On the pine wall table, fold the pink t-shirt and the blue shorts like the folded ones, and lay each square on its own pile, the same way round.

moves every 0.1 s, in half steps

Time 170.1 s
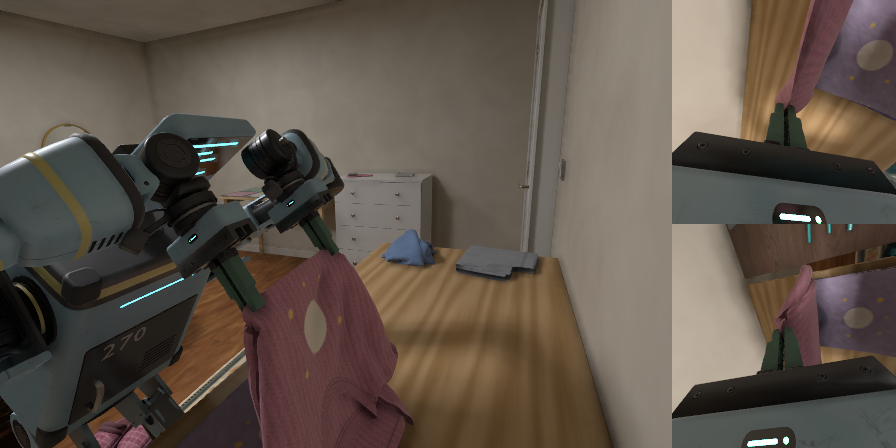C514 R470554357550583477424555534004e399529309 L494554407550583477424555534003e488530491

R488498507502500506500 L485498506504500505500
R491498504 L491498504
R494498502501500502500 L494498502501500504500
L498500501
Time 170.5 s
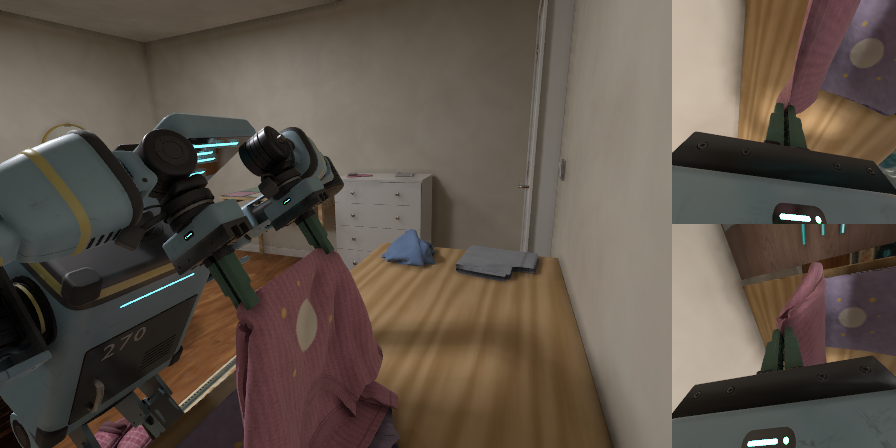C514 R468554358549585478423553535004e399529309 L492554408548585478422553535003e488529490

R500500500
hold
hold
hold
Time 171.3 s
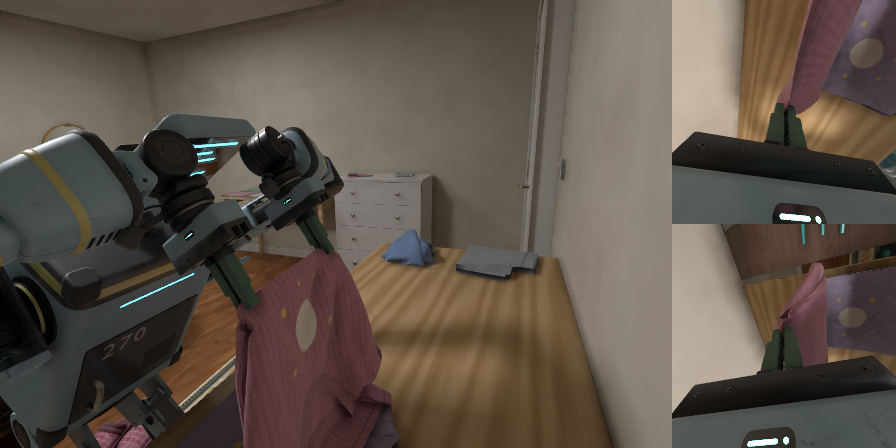C514 R468554358548585478423553535004e399529309 L492554408548585478422553535003e488529490

hold
hold
hold
hold
hold
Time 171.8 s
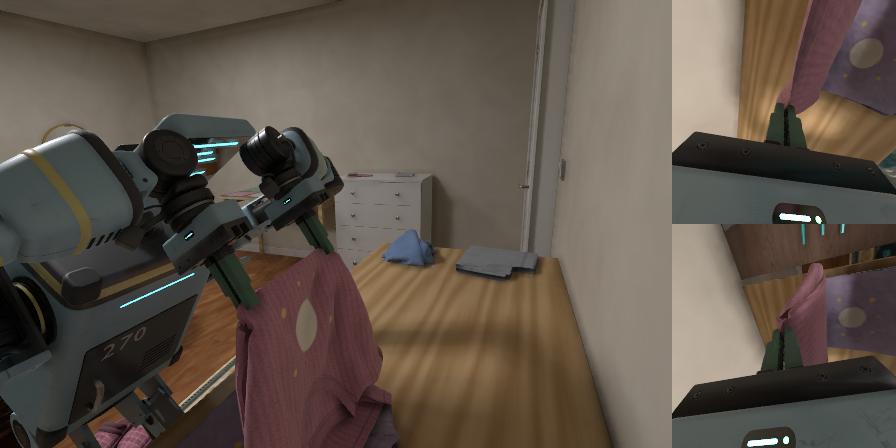C514 R468554358548585478423553535004e399529309 L492554408548585478422553535003e488529490

hold
hold
R500510500501500504500 L500510500501500502500
R502522499502500506500 L500522500501500504500
R502530499502498506500 L502530499502500506500
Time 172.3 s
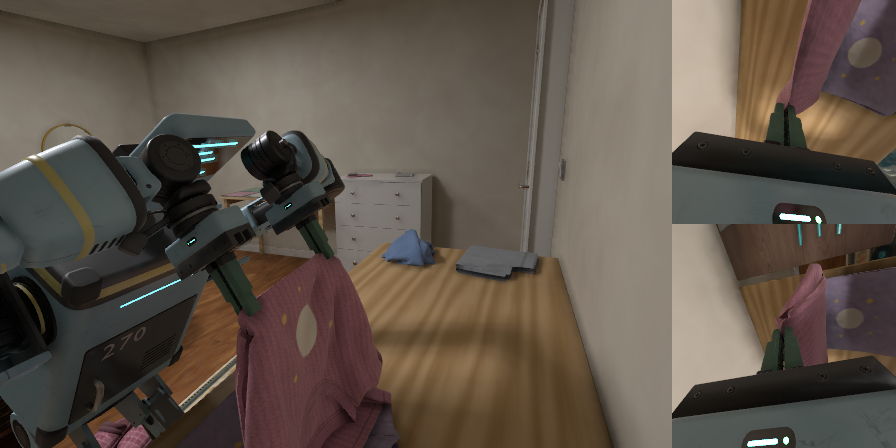C514 R469557358546586479421551535004e399530309 L492557408547586479422551535003e489531490

R502532499503498507500 L502532499503498507500
R500536500505500507500 L502536499503498507500
R500538500505500507500 L500538500503500507500e504512500
R500542500504500509500e502514493 L499542503504500509500
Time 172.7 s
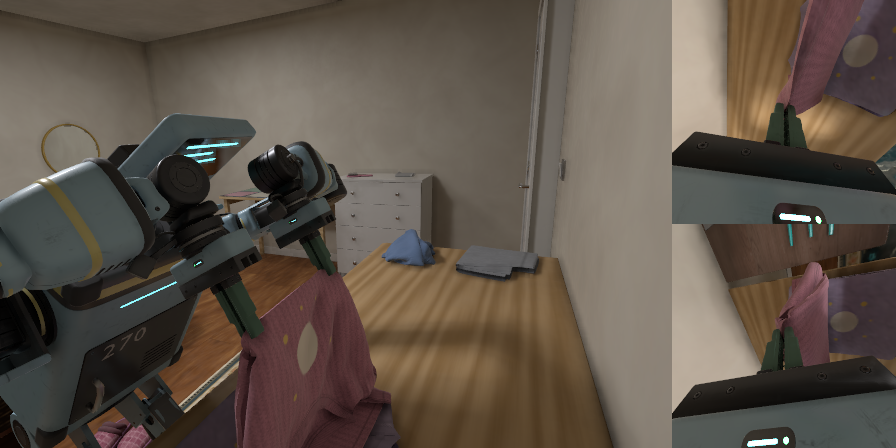C514 R469565357542589482419546536004e400534307 L493565408542589481419546536003e490534490

R496544501504500511500 L497544503506500510500
R491548505504500511500 L493548505506500510500
R488550507504500511500 L487550505504500511500
R481550507506500510500 L481550507504500511500
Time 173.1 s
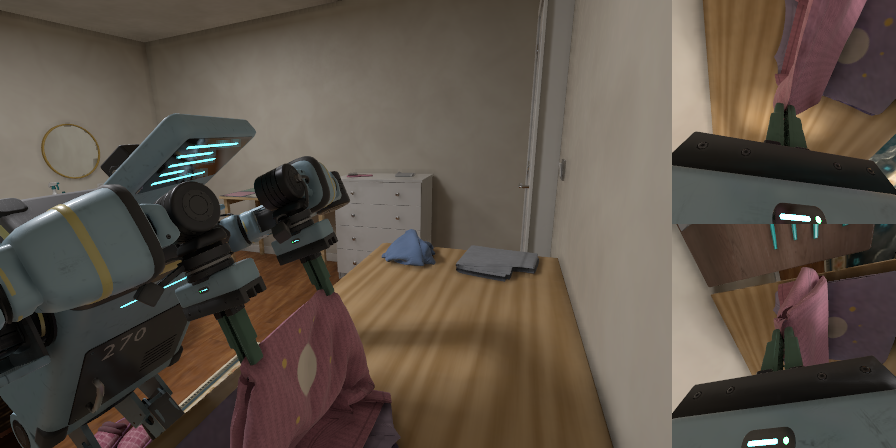C514 R467575359535593484415538538004e402538306 L491575409535593485415538537003e492539490

R476550511506500510500 L476550511504500511500
R469546514504500511500 L471546513504500511500
R465544515505500513500 L465544515505500513500
R462542517505500513500 L462542517505500513500
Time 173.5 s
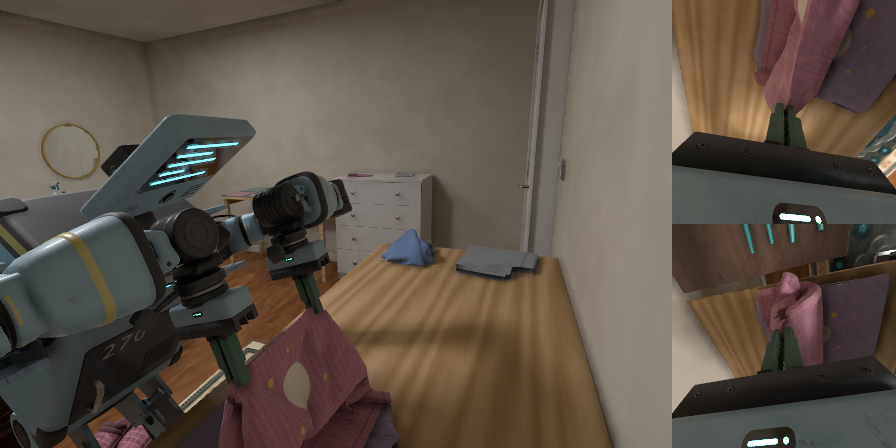C514 R460585362527596488413529539004e402542305 L484585412527596488412529538003e494544491

R458542518504500511500 L458544518506500510500e503512503
R458542518506500510500e495512493 L458544518506500510500e503510503
R460544518506500510500 L460542518504500511500
R462544519504500511500 L462544519504500511500
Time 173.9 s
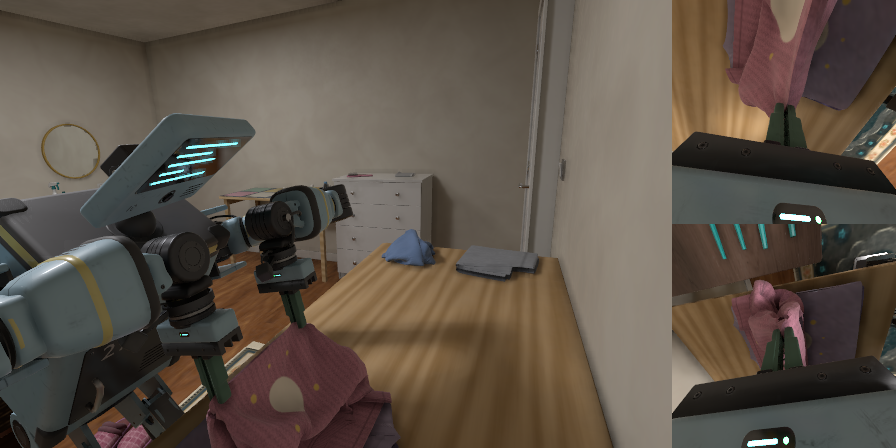C514 R451595365519598492411521540004e402546303 L475595416519598491411521539003e494547491

R464544518504500511500 L464544518504500511500
R464544518504500511500 L465544515504500511500
R465544515505500509500 L467544515504500509500
R467542515505500509500 L467542515505500509500
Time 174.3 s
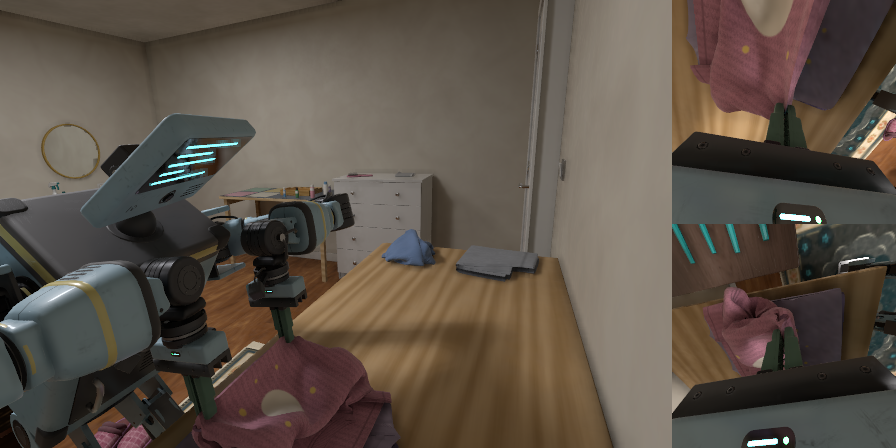C514 R444604369513599495410514540004e403550303 L468604419512599494409514540003e496552491

R469540514504500509500 L469540514504500509500
R472538515504498509500 L473540513504500509500
R475538514504500509500e504512499 L475538514504500509500
R478536510504500509500e504514499 L478536510503500507500e501516497
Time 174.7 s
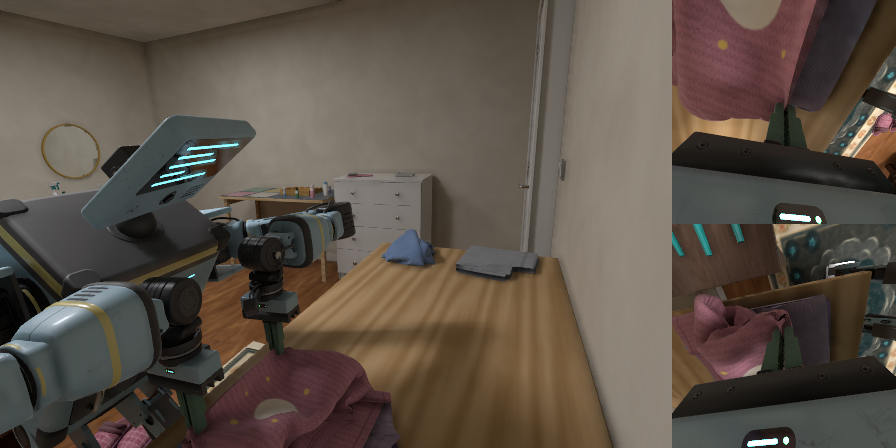C514 R438613372506600497409506541004e404555302 L462613422506600497409506540003e497558491

R481534507503500507500 L482534509503500507500
R485532506504500505500 L485532506502500506500
R488532507504500505500 L487532505502500506500
R490528506502500506500 L491528504502500506500
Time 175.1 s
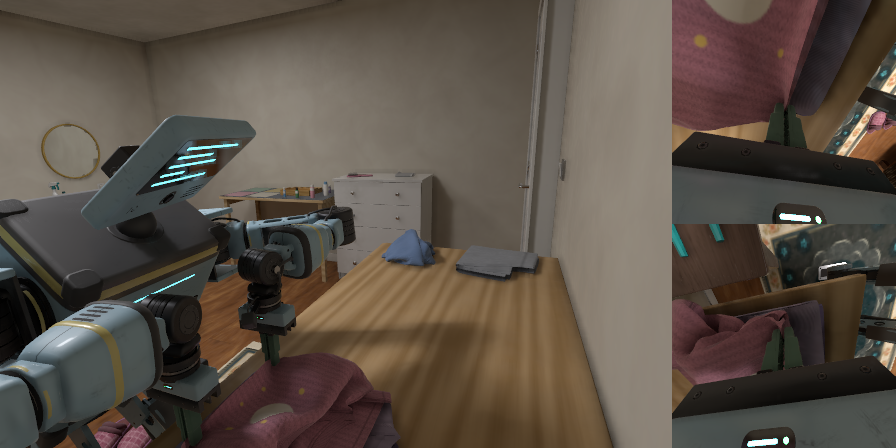C514 R435620373502600500409502541004e404559302 L459620423502600499408502540003e497561491

R493524503502500506500 L493524505502500506500
R496512501 L497514503
R498504501
hold
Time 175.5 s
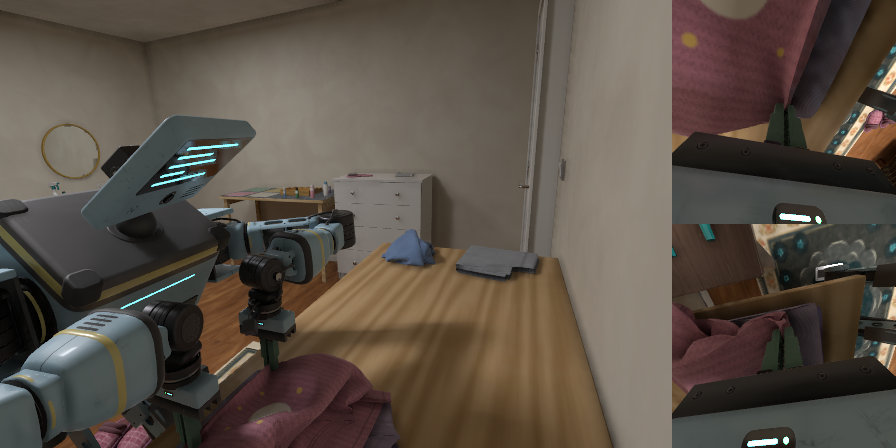C514 R434622374500600500409500541004e405561302 L458622424500600500408500540003e497564491

hold
hold
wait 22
R506486498499500498500 L503486497499500498500
R509470496498500494500 L509470495498500494500
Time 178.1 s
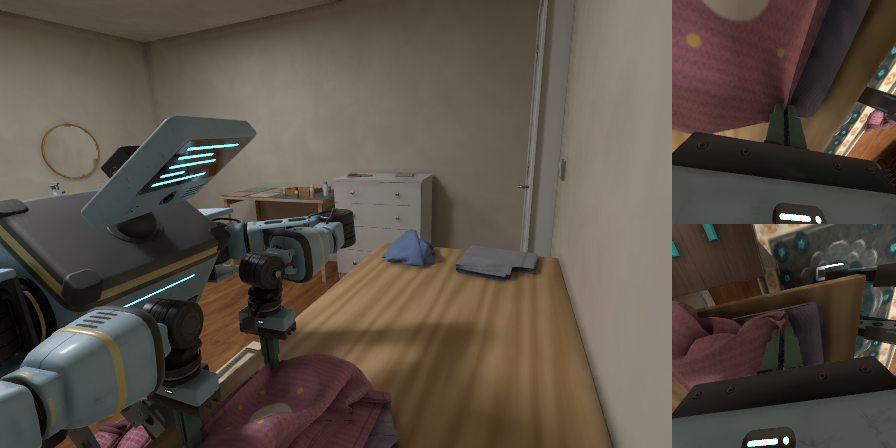C514 R435620373501600500409501541004e405561302 L459620423501600499408501540003e497563491

R512460493495500493500 L513460495497502493500
R514456492495500493500 L515456494497502493500
R518450491496500491500e493464503 L518450491496500491500
R520446490496502489500 L522444490496500491500
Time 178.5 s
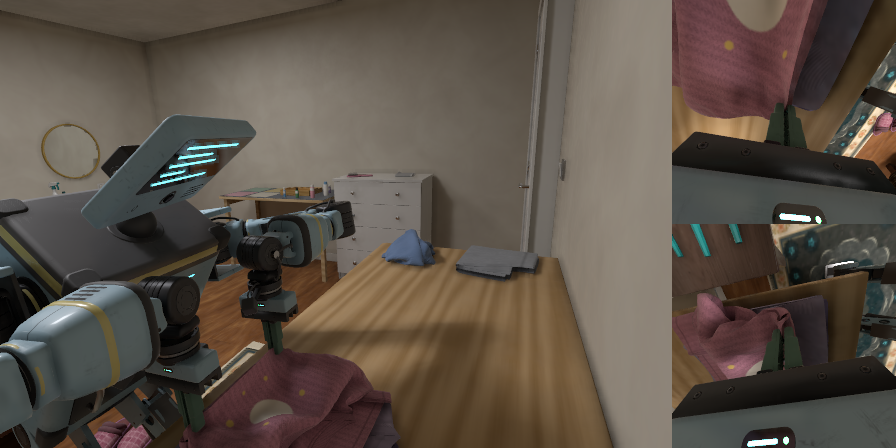C514 R438610372508600497409508541004e404555302 L462610422508600496409508541003e496557491

R522442490496502489500 L524440489496500489500
R527438487494500490500 L527440487496500489500e493460505
R531436486494500490500 L530436484495502487500e493460503
R535436485493500488500 L535434485495502487500e489460500
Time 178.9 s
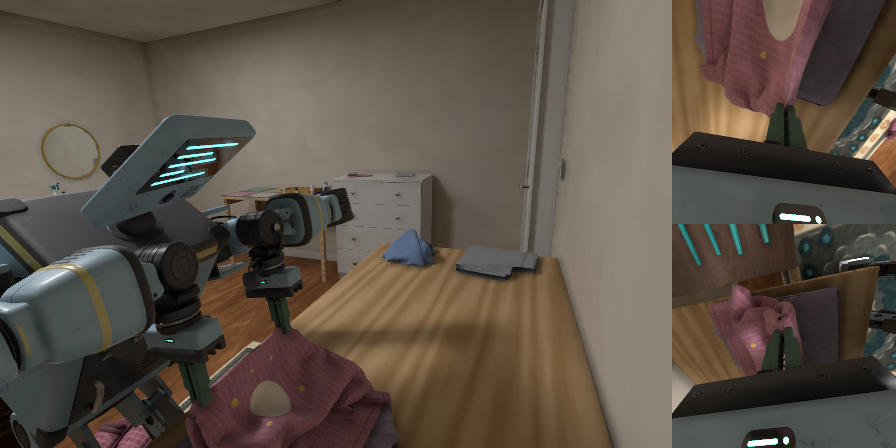C514 R444596369516599493410517541004e402547303 L469597419516598493411518541003e495549492

R538434481494500485500 L540432480495500487500
R542432480494502485500 L543432479492500486500
R545430478492502486500 L545432478492500486500
R547430478492500486500 L548430479494500485500
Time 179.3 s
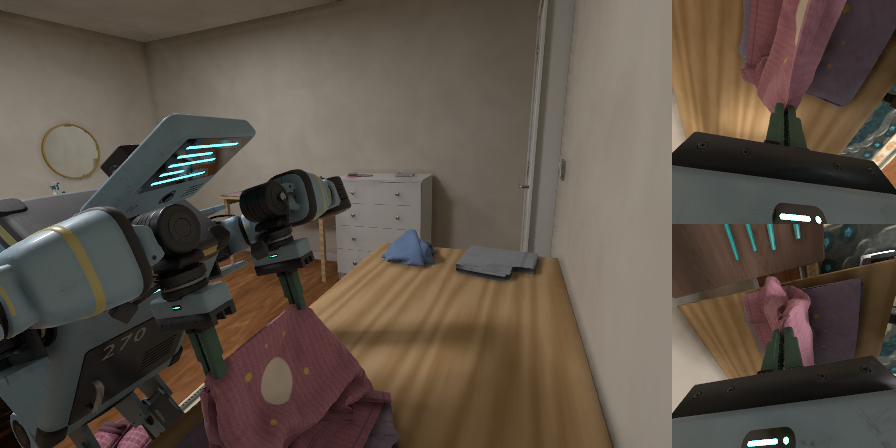C514 R453582365526596488413528540004e401541304 L478582414526596488413528540003e493542492

R549430477492500486500e493466509 L548430479494500485500
R549432477492500486500 L547432478494500485500
R547432478494500483500 L547432478492500484500
R545434478494502483500 L547434478492502484500e488472496
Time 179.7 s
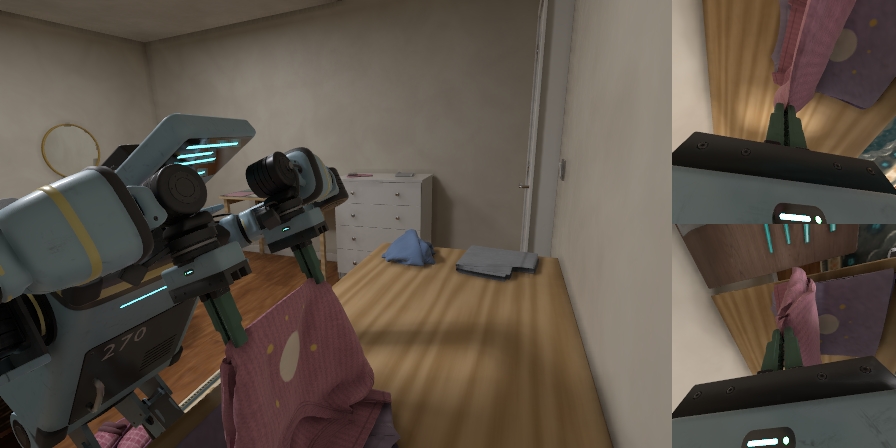C514 R463567360536592484417539539004e400535307 L488567410536592483417539538003e491536490

R545436478492502484500 L545436478494502483500e488472496
R545438478492500484500 L546438480494500483500e489476489
R543442479492500486500 L544440481492500486500e491480493
R540446480494500485500 L542444480492500486500
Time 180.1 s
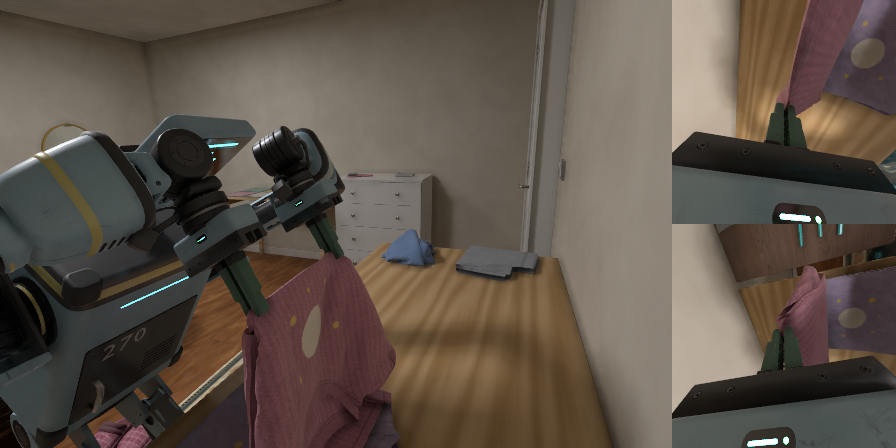C514 R473554355545587479421550537004e401530310 L498554405545587479421550537003e489531489

R538450481494500485500 L538450481494500485500
R536452482493500488500 L537454484495500487500
R532458483494502490500 L533458485494500490500
R529462487494502490500 L529462487494500490500
